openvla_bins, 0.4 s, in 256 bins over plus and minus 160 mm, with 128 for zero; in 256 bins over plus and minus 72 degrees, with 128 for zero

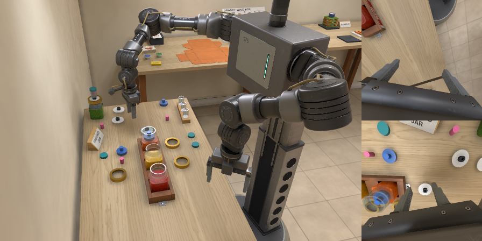R -242 -36 1517, -1 83 56, -48 -50 72, 50. L 152 205 1010, -1 82 57, 93 21 -29, 110. Base. Camera 1832, 1 -82 -57

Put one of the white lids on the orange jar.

85 118 185 129 126 127 116 128 128 128 128 128 128 255 128 128 128
